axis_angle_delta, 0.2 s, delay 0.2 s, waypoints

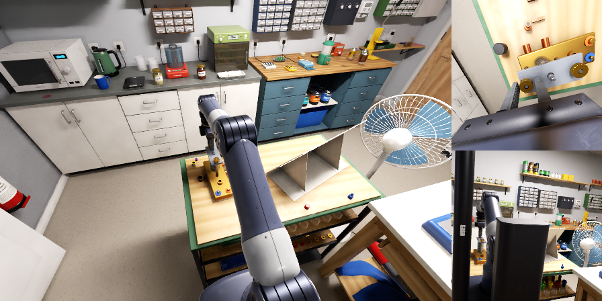R 706 28 158, 0 0 -100, -100 -5 0, 33. Base. Camera 23 133 759, 71 -19 -68, -25 -97 0

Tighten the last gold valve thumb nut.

position: 0.0 0.0 0.1; rotation: 0.01 0.00 1.00 57.3; gripper: 3.2
base: 0.1 -0.1 0.0
